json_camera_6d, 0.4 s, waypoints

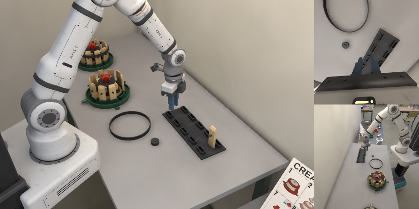R 65 1 1266, 2 80 60, 50 -53 69, 23. Base. Camera 896, -2 -80 -60
{"arm": {"position": [0.065, 0.001, 1.266], "rotation": [-0.866, -0.283, 0.412, 0.499, -0.531, 0.685], "gripper": 0.023}, "base": [0.000, 0.000, 0.000]}

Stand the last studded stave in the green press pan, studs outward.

{"arm": {"position": [0.202, 0.060, 1.186], "rotation": [-0.519, -0.501, 0.693, 0.854, -0.329, 0.402], "gripper": 0.023}, "base": [0.000, 0.000, 0.000]}
